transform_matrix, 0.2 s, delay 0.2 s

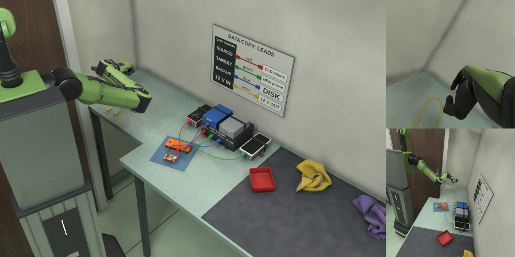R 468 -556 138, 19 -32 -93, 43 -82 37, 8, tips 18 31 107, 18 63 108, 7 43 74, -10 40 66. Base. Camera -1226 84 1305, 65 -40 -65, -52 -86 1
matrix: 0.882 0.433 0.185 0.468 0.471 -0.822 -0.320 -0.556 0.014 0.369 -0.929 0.138; gripper: 0.008; thumb: 0.018 0.031 0.107; index: 0.018 0.063 0.108; middle: 0.007 0.043 0.074; ring: -0.010 0.040 0.066
base: 0.000 0.000 0.000

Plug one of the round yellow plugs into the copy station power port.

matrix: 0.883 0.431 0.186 0.469 0.469 -0.821 -0.325 -0.555 0.013 0.374 -0.927 0.094
base: 0.000 0.000 0.001
